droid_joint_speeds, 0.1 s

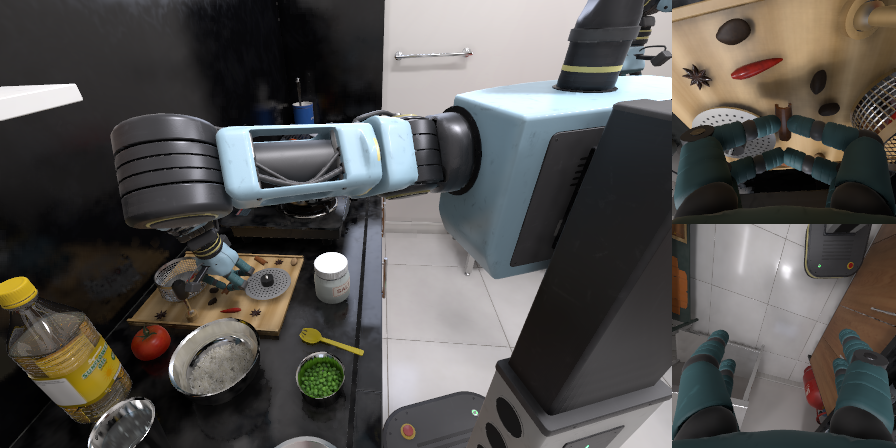R joints 24 126 -10 116 -53 91 105, 332 -401 337, 0 0 -100, 0 100 0, 112, tips 19 -66 131, 19 66 131, -19 66 131, -19 -66 131. L joints 58 114 -94 104 -71 44 39, 285 549 37, 22 -13 -97, 49 87 0, 5, tips 19 10 109, 19 -11 109, -19 -6 108, -19 6 108. Torso joints 733. Base. Camera -300 404 535, 83 -16 -54, -22 -97 -5

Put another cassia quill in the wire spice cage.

[-0.02, 0.00, 0.02, 0.00, 0.00, 0.00, 0.01, 0.00, 0.000, 0.000, 0.000, 0.000, 0.000, 0.000, 0.000, 0.000, 0.000, 0.000, 0.000, 0.000, 0.02, -0.18, 0.55, -0.46, -0.06, 0.82, -0.57, 1.00, 0.000, 0.000, 0.000, 0.000, 0.000, 0.000, 0.000, 0.000, 0.000, 0.000, 0.000, 0.000, 0.000, 0.000, 0.000, 0.00]
